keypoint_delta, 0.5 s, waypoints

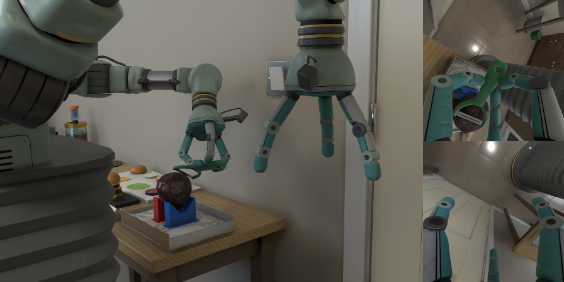R 143 135 603, 0 100 0, -61 0 79, 142, tips 0 -82 147, 71 41 147, -71 41 147. L -18 228 970, 1 78 -62, 25 -61 -76, 21, tips 0 17 131, 23 -12 133, -12 -3 129. Base. Camera 386, -1 17 99, 100 3 0

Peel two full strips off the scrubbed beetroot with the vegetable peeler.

R500500500501500499501500499 L530521441426542567438510553t500497497i488505493m504496501 B500500500
